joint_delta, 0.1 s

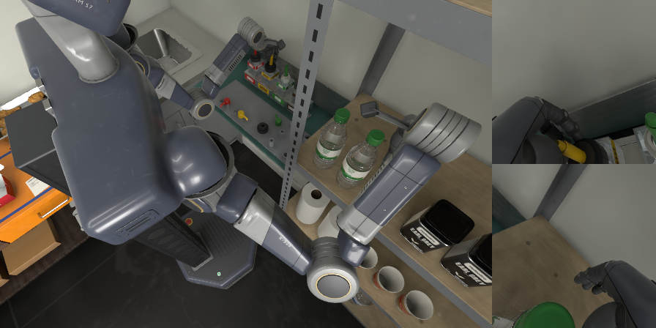R joints 63 69 -42 94 70 -99 -6, 493 -354 1231, 0 0 -100, 94 34 0, 96, tips 15 -12 123, 21 106 124, 4 106 125, -13 107 122, -28 104 102. L joints 0 35 1 86 -15 -85 20, 599 254 1041, 2 0 -100, -91 -42 -1, 0, tips 7 -62 114, 23 -64 125, 0 -62 128, -10 -40 60, -21 -41 54. Torso joints 716. Base. Camera 59 -432 1744, 23 43 -87, 82 -57 -7

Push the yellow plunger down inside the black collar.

R501499500500501500499500 L500500499501500498501500t511490495i499515494m505522487r500499497l500500498 B500500500
